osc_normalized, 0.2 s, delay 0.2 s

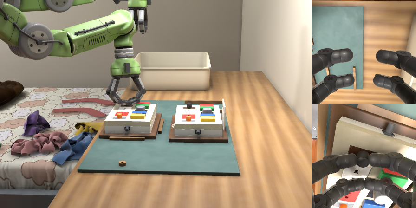R 456 114 65, 6 -17 -98, 96 29 1, 11, tips 18 -14 131, 18 13 129, -18 6 131, -18 -6 131. L 473 386 259, 0 0 -100, 6 100 0, 26, tips 18 21 131, 18 -21 131, -18 -20 130, -18 21 131. Base. Camera 610 -1187 430, -5 96 -27, 100 4 -2

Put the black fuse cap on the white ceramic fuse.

[0.000, 0.001, 0.003, 0.000, 0.000, 0.000, 0.65, 0.000, -0.025, 0.004, 0.000, 0.027, 0.007, 0.000, 0.038, 0.004, 0.000, -0.038, 0.004, 0.000, 0.000, 0.000, 0.000, 0.000, 0.000, 0.58, 0.000, 0.000, 0.000, 0.000, 0.000, 0.000, 0.000, 0.000, 0.000, 0.000, 0.000, 0.000, 0.000, 0.000, 0.000]
